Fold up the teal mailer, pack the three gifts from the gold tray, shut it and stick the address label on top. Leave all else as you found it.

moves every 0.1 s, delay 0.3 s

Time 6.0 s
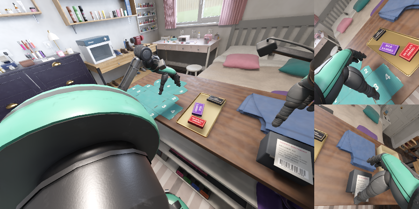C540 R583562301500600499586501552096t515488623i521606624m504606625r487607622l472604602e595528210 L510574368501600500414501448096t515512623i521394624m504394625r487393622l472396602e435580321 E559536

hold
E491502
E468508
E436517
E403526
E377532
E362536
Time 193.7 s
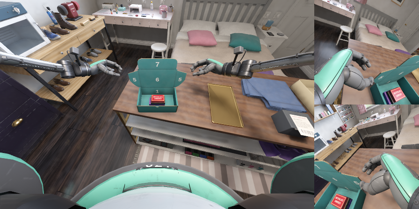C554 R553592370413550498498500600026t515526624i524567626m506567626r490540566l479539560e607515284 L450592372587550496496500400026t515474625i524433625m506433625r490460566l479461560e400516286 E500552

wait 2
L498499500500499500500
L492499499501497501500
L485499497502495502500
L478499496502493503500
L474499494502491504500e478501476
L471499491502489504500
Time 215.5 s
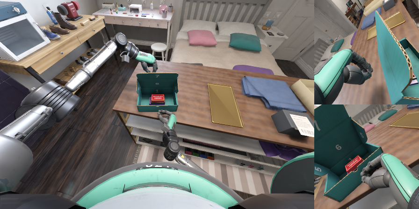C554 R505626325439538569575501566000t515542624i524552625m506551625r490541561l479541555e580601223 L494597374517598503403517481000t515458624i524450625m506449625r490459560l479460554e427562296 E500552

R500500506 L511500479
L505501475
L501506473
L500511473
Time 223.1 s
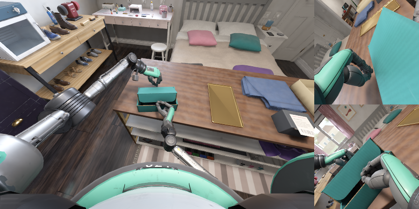C554 R503618335436514575576500565000t516542623i524551624m505548624r490542560l478541554e574603225 L500615376516598508403518485000t513460623i524453625m506449625r490459560l479459554e436568296 E500552

L502494464
Rm499502501 L502504471
L502512481
R502503501t500502499i501501501 L501515488
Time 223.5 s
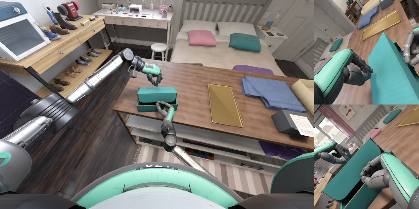C554 R503618335436514575576500565000t516542623i524551625m505548624r490542560l478541554e574603225 L501606363517598504404517479000t514459624i523453625m506449625r490459560l479459554e424569291 E500552

R504499495 L501512493
R508495489t500502499i501502501m500502501 L501507497
R520492487 L501510498
R531490489 L501514498t502494498i501499500m500502499l500500501
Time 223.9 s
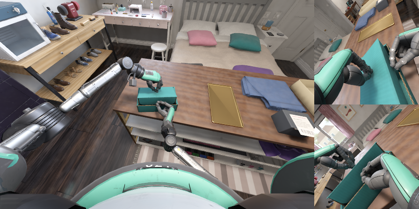C554 R504617334436515575576500565000t515542623i524550625m505549624r490542560l478541554e575603223 L501610354517598504404518479000t513459623i523453625m506449625r490459560l479459554e418573285 E500552

R536487493498500498500 L501515499t502488496i500502498m500505497l500501500
R537483498495499496500 L501514500t503484494i499504497m499507496r500499498l500500498
R537479503492499493500e537482502 L501514501
R536476506489499491500e541479512 L501513502r500499497
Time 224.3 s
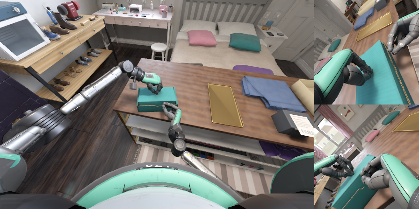C554 R515613329436517575576501565000t516543623i525552625m505550624r490542560l478541554e585598218 L501614353517598503404517479000t513458623i524453624m506449625r490459561l479460555e418575284 E500552

R536474508488498490500i499499499e542476518 L501509502t503485495i498504498m500506497r499499497l500499498
R534476509489498490500t499502500e539473521 L500503501
R527482513494500486500t499497501i500503501m501504501r500499501l501500501e527480522 L497492497t503489496i499501499m500504498r500499498l500499498
R519489516499500484500t499489501i502510501m500512501r500500502l501498503e511492518 L495483493t503491496m500504498r500499498l500499498
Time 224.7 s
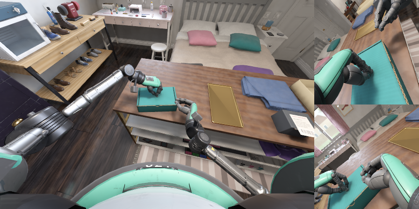C554 R529605330437533571575501566000t516543623i525552625m505550624r490542560l478541554e598592219 L501618353517598503404517479000t513457623i524454624m505450624r490458558l479459553e419576284 E500552

R510496511500500490500t499483501i501513501m500514501r500500502e494506502 L496486495t502499500i501497501m501500500r500499498
R503499504t499485500i500513500m500514500r500500502l500498503e480516486 Li501497501m501500500r500501501l501500501
Rr500500502l500500502e472520478 Lm499500500r500501503l501501503
R500501500t500497500i499503499r500500502e470519477 Lt501498499m499501500r500502504l501501504
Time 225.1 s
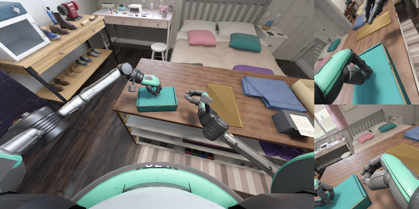C554 R540599335445550567573490568011t515534624i525560626m505559625r490541562l479539557e608585227 L500613351517599503404517479000t513457623i523453624m506449625r490456555l478458550e416575282 E500552

Rm501501500r500500502l500501501e468517478 L500500500i501498500r500501503l500501503
R500501500l500500501e466515480 Lr500501502
R502500501500500498500r500499501e469513484 L499499499t501499499i502495501l501501501
R508497508501501492500r500499501e485508500 L491491495t501507501i502489503m501493501r500500502l501500501
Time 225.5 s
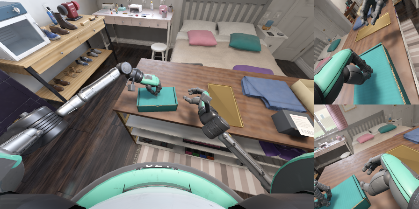C554 R540599336445550567573490568027t514526624i524567625m506567625r490541564l479539559e596593218 L499613351517599503404517479000t513458623i524452625m505448625r490458559l479459553e416575283 E500552

R514494516502501485500e502503515 L481484490500499501500t500522502i503474504m501479502r500502503l500500503
R517493519502500482500e511499521 L469485487t500531501i501467501m501469500r500502504l500500503
R518493517502500482500e513498519 L461490486499500502500t500527500i501473500l500500503
R518494513502501482500e513496514 L457493486499500503500i499483497m500485498r500500502
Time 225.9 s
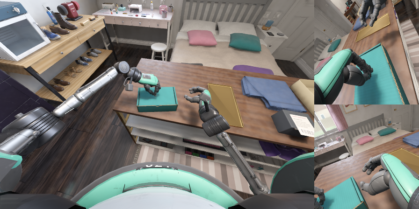C554 R543598339452555568572480567027t514526624i524567625m506567625r490540566l478539559e589596217 L495609349516599504404517478007t514465624i525444627m506441626r490459561l479460555e411573281 E500552

R520495508502501482500e514494508 L457494485498499503500t501506499i499492497r500500502l500500501
R531497500502500484500e521486496 L457493485498499502500l500501501
R542500492502500488500e527479482 L457494485499499502500t501500500i498499499r500499502
R547501483501500491500e527473470 L457493485499499503500i499500500r500499501
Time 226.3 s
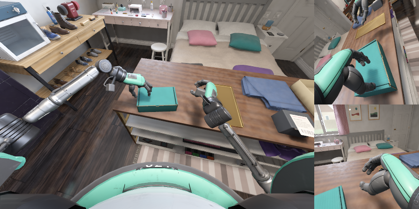C554 R551596345467563570565462566027t514526624i524567625m506567625r490540566l478539559e594595223 L479606343513599504403514478058t514490624i526417627m507416625r490460564l478460558e401571274 E500552

R547502476501500492500e521470462 L457493485499500503500l501501501
R546503473501500492500e514469459 L457494486499500503500
R545503473501501492500e505472458 L460494487499499503500
R545504473501501492500e497476459 L475496492
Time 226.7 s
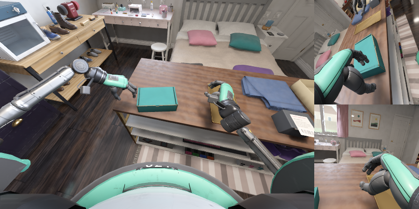C554 R572597338479567571556449565027t514526624i524567625m506567625r490540566l478539559e606583212 L458602335509600503403510476060t515491624i524416625m506415625r490460566l478461559e386561260 E500552

R546504473501501493500e490480461 L492499498
R547505474501501493500e484485464
R547505474501500492500
R547505473501500492500
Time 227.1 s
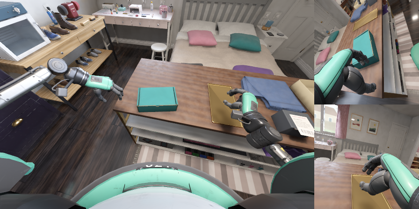C554 R592598326487568572550441564027t514526624i524567625m506567625r490540566l478539559e606572194 L446601332507600502403507475060t515491624i524416625m506415625r490460566l479461560e382555254 E500552

R547504472501501492500 L500500500
R546504473501501492500
R546504474501501493500
R546504474501500493500
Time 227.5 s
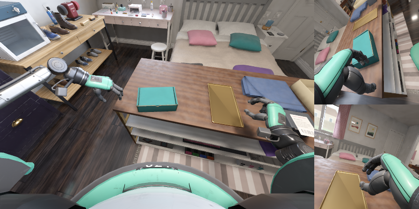C554 R610600316494568573543436563027t514526624i524567625m506567625r490540566l478539559e599569184 L447601332507600502403507475060t515491624i524416625m506415625r490460566l479461560e381556254 E500552

R546504473501500492500
R546505473501501492500e484516505
R546505474501501492500e490516508
R546504474501500493500e497513510
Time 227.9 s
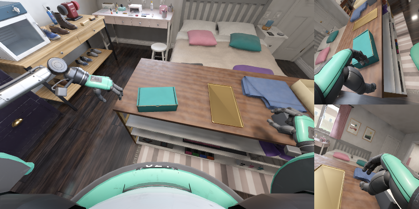C554 R630601304502567574535430562027t514526624i524567625m506567625r490540566l478539559e588572179 L446601332507600502403507475060t515491624i524416625m506415625r490460566l479461560e382555254 E500552

R547504473501500493500e503511512
R547504474501500492500e507509513
R546505474500501492500e512508514
R546504474500501492500
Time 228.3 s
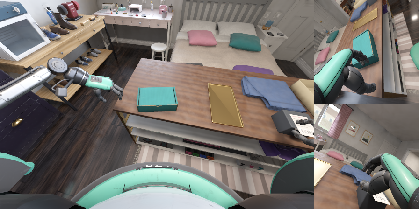C554 R653603291511565575526425561027t514526624i524567625m506567625r490540566l478539559e584580183 L446601332507600502403507475060t515491624i524416625m506415625r490460566l479461560e382556254 E500552

R543504475501500493500
R527502485501500496500
hold
hold
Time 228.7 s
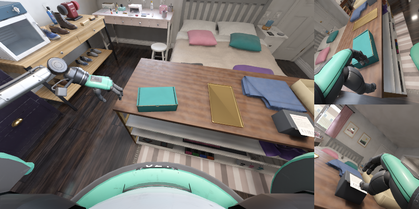C554 R673605279519562576517422560027t514526624i524567625m506567625r490540566l478539559e591582190 L446600332507600502403507475060t515491624i524416625m506415625r490460566l479461560e382555254 E500552

hold
hold
hold
R501501500
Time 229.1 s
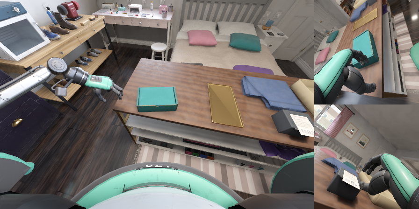C554 R675605278520562576516421559027t514526624i524567625m506567625r490540566l478539559e592582191 L446601332507600502403507475060t515491624i524416625m506415625r490460566l479461560e382555254 E500552

R501501500
hold
hold
R501518505
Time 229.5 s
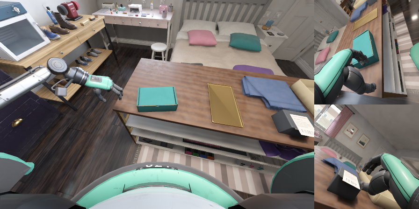C554 R675605278520562576516421560027t514526624i524567625m506567625r490540566l478539559e592582191 L446600332507600502403507475060t515491624i524416625m506415625r490460566l479461560e381555254 E500552

R502535509
R504535515
R505525519499499500500
R505513520
R505504519
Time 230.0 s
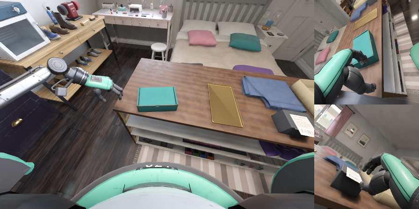C554 R676614281519561576516421559027t514526624i524567625m506567625r490540566l478539559e593586197 L446600332507600502403507475060t515491624i524416625m506415625r490460566l479461560e382555254 E500552

R504501517
R504500515
R503500509
hold
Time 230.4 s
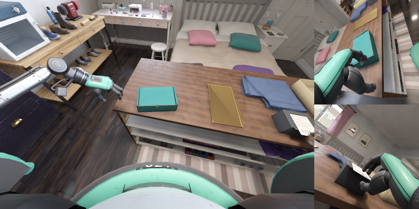C554 R678619289519562576516422560027t514526624i524567625m506567625r490540566l478539559e597587204 L446600332507600502403507475060t515491624i524416625m506415625r490460566l479461560e382555254 E500552

R500500500
Rt501502500i499498500m500497500
Rt501505500i499496500m500495500
hold
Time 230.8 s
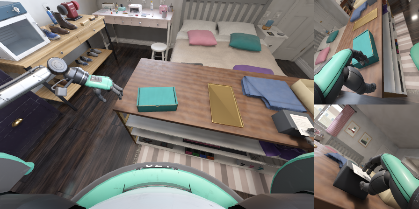C554 R679619292519562576516422560027t514526624i524567625m506567625r490540566l478539559e598587205 L446601332507600502403507475060t515491624i524416625m506415625r490460566l479461560e381555254 E500552

Rt500504500i500496500m500495500
Rt500504500i500496500m500495500
Ri500496500m500495500
Rt500504500i500496500m500495500
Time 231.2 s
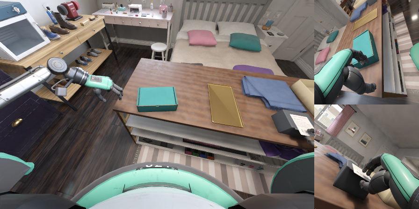C554 R679619292519562576516422560018t515530624i523564625m506563625r490540566l478539559e598587205 L446600332507600502403507475060t515491624i524416625m506415625r490460566l479461560e382555254 E500552

Rt500504500i500496500m500495500
Rt500504500i500496500m500495500
Rt500504500i500496500m500495500
Rt500499500i500496500m500500499
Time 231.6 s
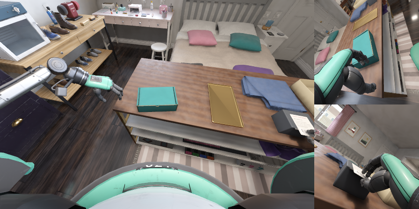C554 R679619292519562576516422560009t515534624i523559625m506557625r490540566l478539559e598587205 L446600332507600502403507475060t515491624i524416625m506415625r490460566l479461560e382555254 E500552

Ri500496500m500500499
Ri500495500
Rt500507498i500499499m500496499
Rt500510497i499498498m500495498r500500498l501501498
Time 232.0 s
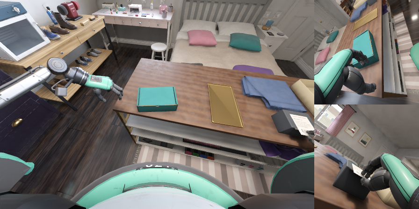C554 R679619292519562576515422560005t515535625i523555625m506555626r490540566l478539559e598587205 L446600332507600502403507475060t515491624i524416625m506415625r490460566l479461560e382555254 E500552

Rr500500497
Rt500509498l501500497
Rr500500497l500500498
Rm499494498l500500498
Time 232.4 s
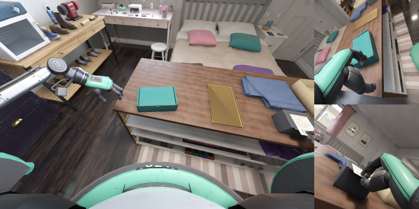C554 R679619292519562576515421560003t515536624i523553625m507555625r490540565l479539559e598587205 L447600332507600502403507475060t515491624i524416625m506415625r490460566l479461560e382555254 E500552

Rt500508498r500501498l500501498
Rt501509497i499497499m499493497r500501498l500501498
Rt501511497i499496499r500501498l500501498
Rt501511496m499492496r500501498l500501498
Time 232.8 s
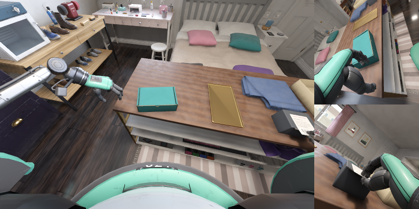C554 R679619292519562576515421560002t515538624i523554625m507555626r490540562l479539556e598587205 L447601332507600502403507475060t515491624i524416625m506415625r490460566l479461560e382555254 E500552

Rt502512496i499495498m499491496r499501498l500501498
Rr499501498l500501498
Rr500501498
hold
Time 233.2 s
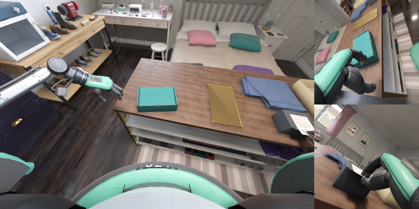C554 R679619292519562576515421560000t515539624i523553625m506555626r490542559l478541553e598587205 L447601332507600502403507475060t515491624i524416625m506415625r490460566l479461560e382555254 E500552

hold
R500496498 L514502514499503501500e511510519
R500488495500500500500r499501499l500500499 L526505527499507502500
R499479489502497500500 L532506532500508503500
R497471484505493499500 L531506532500508503500
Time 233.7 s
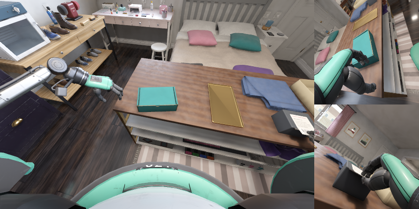C554 R679618292519562576515421560000t515540624i523553624m506554626r490543557l478542552e598587204 L447601332507600502403507476060t515491624i524416625m506415625r490460566l479461560e383557257 E500552

R496465481508490499500i499494498e503494495 L530505531500508502500
R494464482510488499500e505494498 L528505528500507502500
R484469490509486499500 L518503518
R472476500507484499500 L507501507501501501500
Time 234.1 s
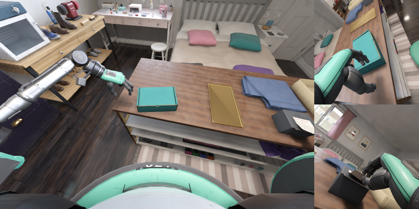C554 R677608286514558580511418557000t515541623i523553624m506552625r490543556l478542551e598584200 L460603346503600500401503487060t515491624i524416625m506415625r490460566l479461560e398565275 E500552

R462485511504484500500
R455494519501484500500
R453499523500485500500 L499500500
R453501524500485501500t500509497m500495498
